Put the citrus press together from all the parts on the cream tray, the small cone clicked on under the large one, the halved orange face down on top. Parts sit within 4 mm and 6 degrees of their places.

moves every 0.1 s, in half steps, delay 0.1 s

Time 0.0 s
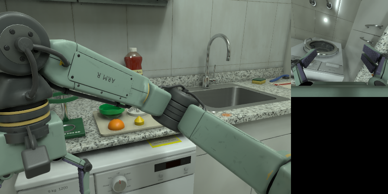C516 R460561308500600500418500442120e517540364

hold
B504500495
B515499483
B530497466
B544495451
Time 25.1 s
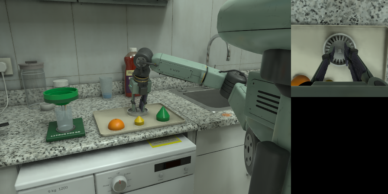C516 R490575470487593533593500536028e582542427

hold
R500500500500500500479
hold
hold
hold
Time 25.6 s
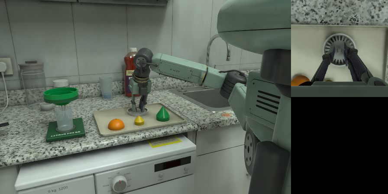C516 R490575470488593533593500536021e582542426

hold
hold
hold
hold
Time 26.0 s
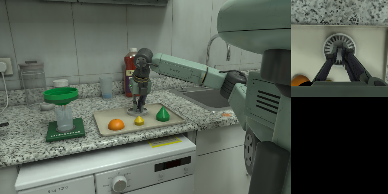C516 R490576470487593533593500536011e582542426

hold
hold
R500490500
R497474499
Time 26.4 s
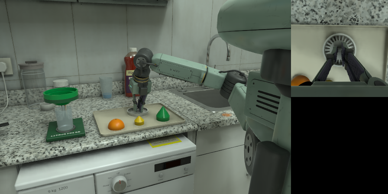C516 R490575470487593533593500536011e582542426

R490452493
R477436484
R459432468
R442438456
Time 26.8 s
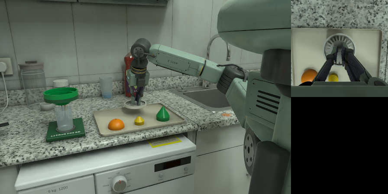C516 R485563466487593533593500536011e576535426

R436440452
R434440451e432466492
R435442450
R435442449
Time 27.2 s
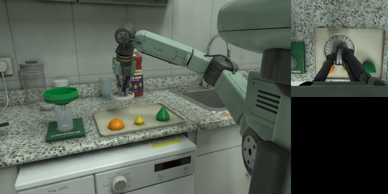C516 R471550456488594533593500535011e562526424

R435442450
R435444450
R433450449
R429454447
